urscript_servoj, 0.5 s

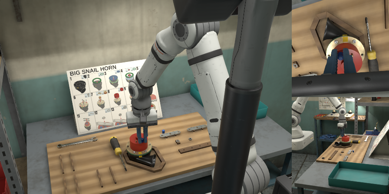R joints -16 25 120 0 37 26, 485 119 981, -2 -1 -100, 18 98 -1, 11. Torso joints 565. Base. Camera -400 420 1704, 82 -29 -50, -34 -94 -1
servoj([-0.2735, 0.4294, 2.0912, 0.0007, 0.6434, 0.4492])
rq_move(230)
set_torso([0.565])
set_base([0.000, 0.000, 0.0000])

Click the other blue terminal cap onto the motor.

servoj([-0.2734, 0.4316, 2.0909, 0.0007, 0.6418, 0.4492])
rq_move(195)
